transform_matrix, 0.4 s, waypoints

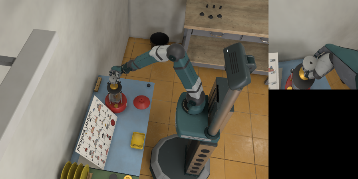R 609 -155 330, 24 25 -94, 73 -68 0, 34, tips 16 12 124, 15 78 125, 7 45 63. Base. Camera 280 920 1763, 10 -57 -81, -99 -16 0
matrix: 0.643 0.729 0.235 0.609 0.685 -0.685 0.248 -0.155 0.342 0.002 -0.940 0.330; gripper: 0.034; thumb: 0.016 0.012 0.124; index: 0.015 0.078 0.125; middle: 0.007 0.045 0.063
base: 0.000 0.000 0.000

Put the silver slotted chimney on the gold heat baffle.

matrix: 0.643 0.729 0.235 0.608 0.685 -0.685 0.248 -0.155 0.342 0.002 -0.940 0.304; gripper: 0.019; thumb: 0.017 0.023 0.123; index: 0.016 0.068 0.124
